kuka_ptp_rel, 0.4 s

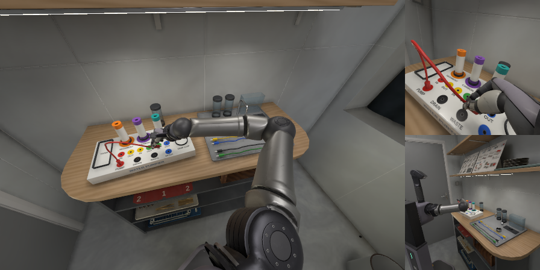R joints 111 73 67 118 -114 -40 86, 530 -157 973, 17 56 -81, 96 -27 2, 0, tips 13 35 106, 13 48 107, 6 38 53, -8 36 47. Torso joints 734. Base. Head -43 45. Camera 110 -58 1410, 52 -48 -70, -68 -74 0

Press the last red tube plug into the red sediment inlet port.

PTP_REL {A1 -8.55, A2 -18.14, A3 6.75, A4 -7.81, A5 -18.80, A6 -4.15, A7 34.10}
GRIP(0.2)
